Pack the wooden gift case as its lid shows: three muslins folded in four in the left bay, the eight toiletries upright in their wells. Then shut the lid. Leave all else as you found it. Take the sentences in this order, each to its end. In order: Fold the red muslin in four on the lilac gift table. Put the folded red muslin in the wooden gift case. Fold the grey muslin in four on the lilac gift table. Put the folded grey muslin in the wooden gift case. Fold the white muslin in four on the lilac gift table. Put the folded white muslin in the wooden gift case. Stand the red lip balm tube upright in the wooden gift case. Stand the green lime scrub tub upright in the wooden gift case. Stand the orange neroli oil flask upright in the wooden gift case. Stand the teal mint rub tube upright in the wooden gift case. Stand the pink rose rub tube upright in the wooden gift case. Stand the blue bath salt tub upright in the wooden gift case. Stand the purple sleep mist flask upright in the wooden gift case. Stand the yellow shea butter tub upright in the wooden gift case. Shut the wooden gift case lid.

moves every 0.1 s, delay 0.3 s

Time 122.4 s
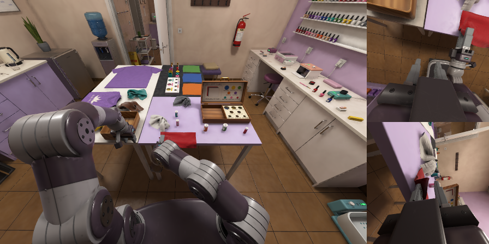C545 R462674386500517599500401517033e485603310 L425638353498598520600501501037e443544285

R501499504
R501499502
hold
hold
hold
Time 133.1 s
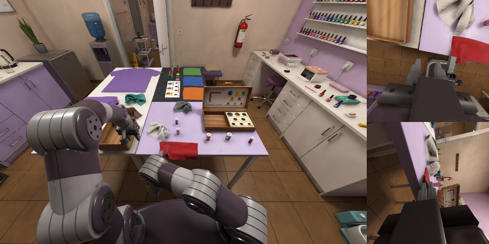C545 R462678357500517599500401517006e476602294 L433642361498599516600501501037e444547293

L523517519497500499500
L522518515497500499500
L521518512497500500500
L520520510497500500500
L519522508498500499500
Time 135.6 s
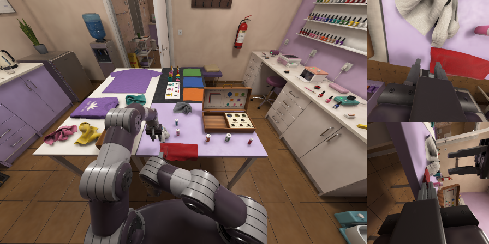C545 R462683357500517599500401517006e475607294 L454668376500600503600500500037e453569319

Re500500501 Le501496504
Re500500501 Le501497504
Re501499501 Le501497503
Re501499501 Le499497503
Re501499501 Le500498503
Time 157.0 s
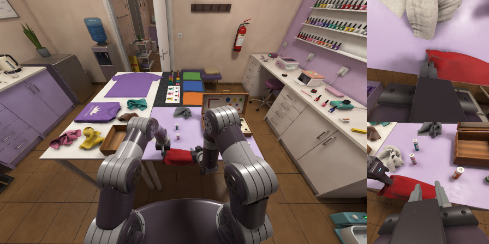C545 R520667359482565574597499525039e531561314 L465699368500600500600500499003e460586326

R530488489485508498500
R531487486485508498500
R531487485485509498503
R530488484484509497500
R529489484484508498500
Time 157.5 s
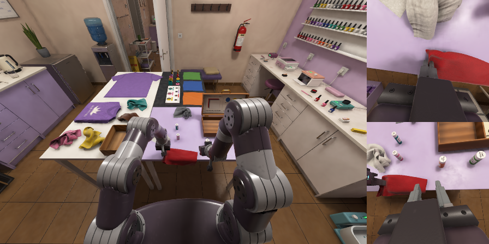C545 R534662355492581558599502510039e541547303 L465699368500600500600500499003e460586327

R528488485485509499500
R528489484485509500500
R527489484485509501500
R526489483486509502500
R524490483486509502500
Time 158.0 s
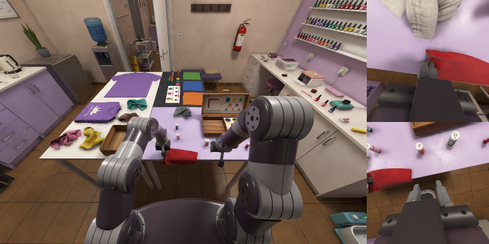C545 R550655346502595530600501491042e547541293 L465699368500600500600500499003e460586327

R520491484488507501500
R514493488491505500500
R507496492494503500500
R503498497
hold
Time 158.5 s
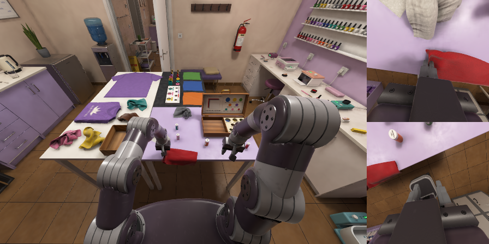C545 R561650338501600509597501478042e551539291 L465699368500600500600500499003e459586327

hold
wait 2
R499500499
R498500499
hold
hold
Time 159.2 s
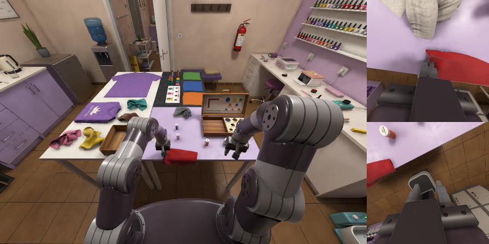C545 R563650337502600505597500476042e551539291 L465699368500600500600500499003e459586327

hold
L501496499
L502491499
R499499499 L504485500
R499499499 L506479501499499500500
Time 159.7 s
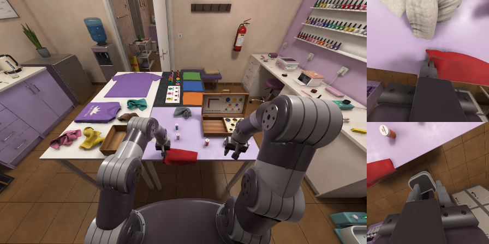C545 R562650337502600505597500476042e551539291 L465698368500600500600500499003e460585326

L507477501
L508476501
L509477500
L510477500
L511477500
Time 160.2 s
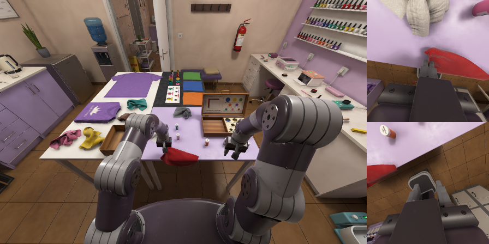C545 R562650337502600505597500476042e551539291 L468688369500600500600500500003e461578323

L512477500
L512478500
L513479500
L514478501
L514479500
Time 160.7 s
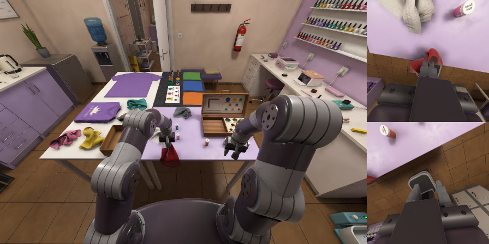C545 R562650337502600505597500476042e551539291 L475676369500600500600500500003e464571319

L514481500
L513482500
L511486500
L507491500
L503495500
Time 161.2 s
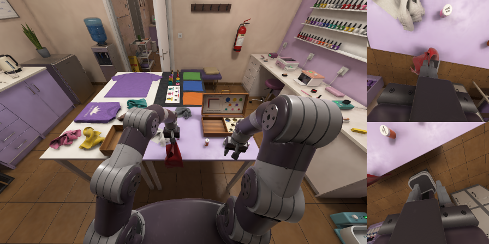C545 R562650337502600505597500476042e551539291 L483664370500600500600500500003e467567316

hold
hold
hold
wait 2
L498499499
hold
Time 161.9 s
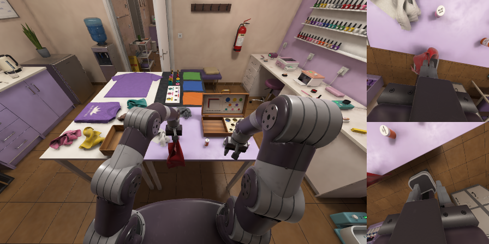C545 R562650337501600505597500476042e551539291 L485663370500600499600500500003e468566315

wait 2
R500498499
R499494499e500497500 L499494498e500495500
R499488499e500490500 L499487498e500488500
R499481499e500484499 L499481499e500483500
R500476499e499481497 L500477499e500481499
R499477499e499482498 L500478499e500482499
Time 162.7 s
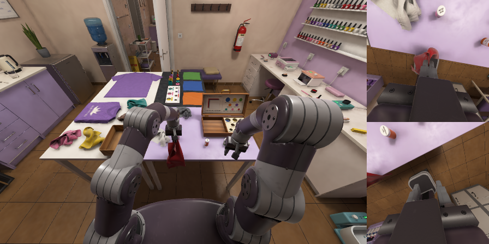C545 R562649337501600505597500476042e551538290 L484662370500600499600500500003e468564315

R499481499e500483500 L499481499e500483500
R499484499e500484502 L499483499e500484501
R500484499e500484502 L499484499e501484501
R500483499e500484501 L499483499e501484501
R499482499e500484501 L499482499e500484500
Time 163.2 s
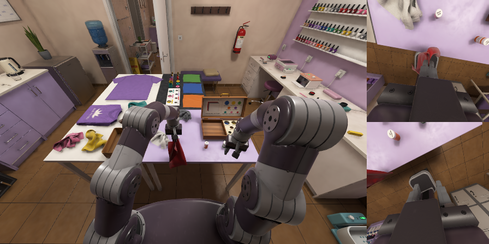C545 R562648337501600505597500476042e551539289 L484660370500600500600500500003e468565315

R499482499e500484501 L499483499e501484500
R499483499e500484501 L500483499e501484501
R500484499e500484502 L500484499e501485500
R500483499e500484501 L499483499e500484500
R499482499e500484500 L499482499e500484500
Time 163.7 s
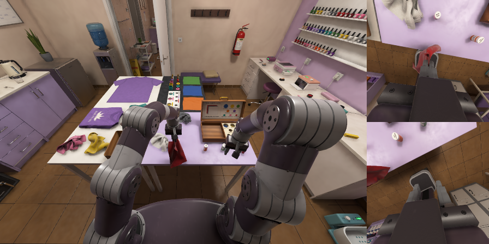C545 R562648337501600505597500476042e551538289 L484661370500600500600500500003e468564315

R499483498e500484501 L499483498e500485500
R499484498e500484502 L499484498e501484500
R499484499e500484502 L500484499e501484501
R499487499e501485504 L500487499e501486502
R500493499e501491505 L499493499e501492502
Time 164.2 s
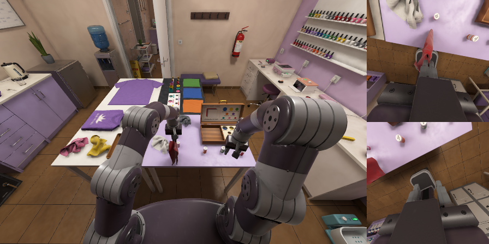C545 R562648337501600505597500476042e551538290 L484661370500600499600500500003e468564315

hold
hold
hold
hold
hold
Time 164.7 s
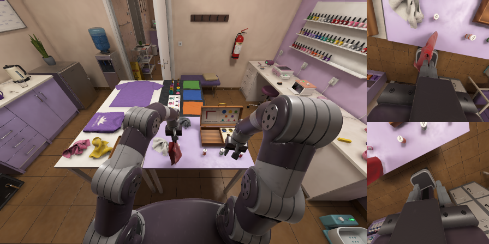C545 R562650337501600505597500476042e551539291 L484663370500600499600500500003e468566315

hold
hold
hold
R499497499e500499501 L499497499e501499500
R499491499e500493501 L499491499e501493500
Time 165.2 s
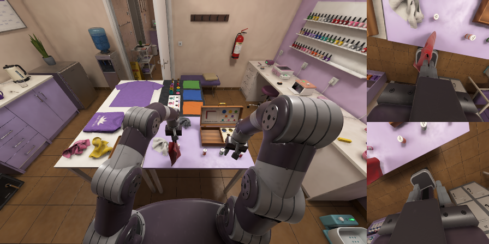C545 R562650337502600505597500476042e551539291 L484662370500600499600500500003e468565315

R499483498e500486499 L499483499e500486500
R499478498e499482497 L500478499e500481499
R499478498e499482498 L500478498e500482499
R499481499e500483500 L499481498e500484500
R499485499e500485503 L499485499e501485501
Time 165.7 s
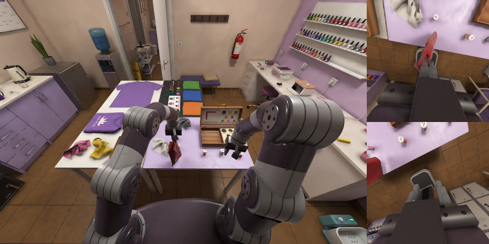C545 R562648337501600505597500476042e551539289 L484661370500600500600500500003e468565315

R499491499e501487506 L499491499e501488503
hold
R500499499
hold
hold
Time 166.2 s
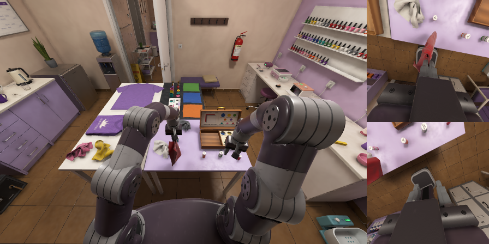C545 R562650337502600505597500476042e551539291 L484663370500600499600500500003e468566315

hold
B503498500
B511494500
B522487500
B532481500
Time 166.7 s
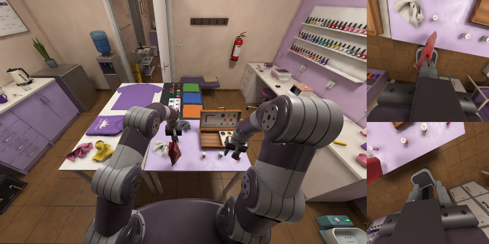C545 R562650337502600505597500476042e551539291 L484662370500600500600500500003e468565316

B540476501
B547472501
B552469500
B554468500
B554468501
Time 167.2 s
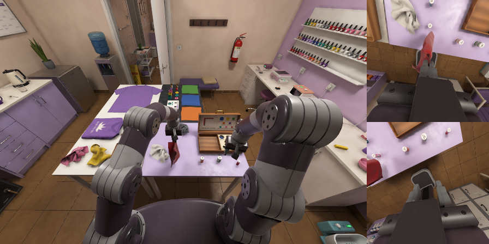C545 R562650337502600505597500476042e551539291 L484662370500600500600500500003e468566316

B551470501
B547473500
B540476500
B531481500
B522487500
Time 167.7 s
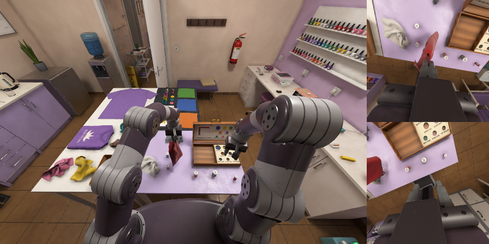C545 R562650336501600505597500476042e552539292 L484663369500600499600500500003e469565317

B511494500
hold
hold
R498498498
hold
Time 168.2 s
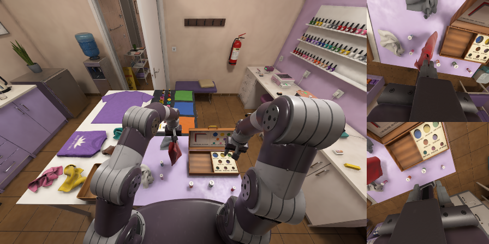C545 R562650336501600505597500476042e550539288 L484662368500600499600500500003e467565313

hold
hold
hold
hold
hold
